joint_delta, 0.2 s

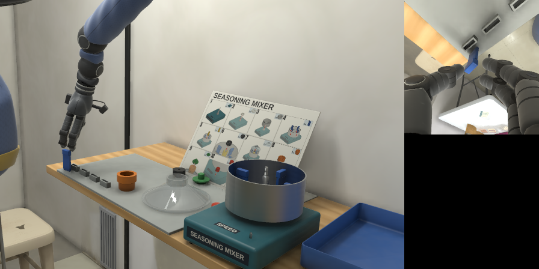R joints 102 -2 -127 86 -35 16 -21, 747 268 116, -3 30 -95, -91 -41 -10, 26, tips 0 -24 177, 15 26 179, -15 24 178. Torso joints 844. Base. Camera -327 -744 523, 87 43 -25, 45 -89 5

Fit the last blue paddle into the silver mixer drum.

R486492491489501491490499t500498500i500497500m500499500 B500500500
